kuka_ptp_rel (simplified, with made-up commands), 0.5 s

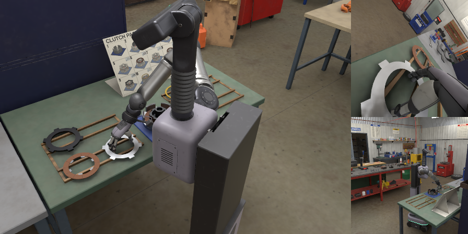R joints 122 51 30 129 -92 -15 -4, 370 -74 16, 0 -1 -100, 34 94 -1, 73, tips 12 -3 105, 20 84 105, 5 82 105, -8 34 56. Torso joints 778. Base. Camera -307 620 928, 41 -67 -62, -84 -54 2

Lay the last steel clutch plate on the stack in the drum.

PTP_REL {A1 -0.24, A2 -0.63, A3 0.41, A4 -0.12, A5 -0.75, A6 0.09, A7 1.30}
GRIP(80.6)
SET_thumb({thumb_x 0.6, thumb_y -4.5, thumb_z -2.2})
SET_index({index_x -0.1, index_y 1.4, index_z -0.3})
SET_middle({middle_x 0.2, middle_y 4.6, middle_z -0.9})
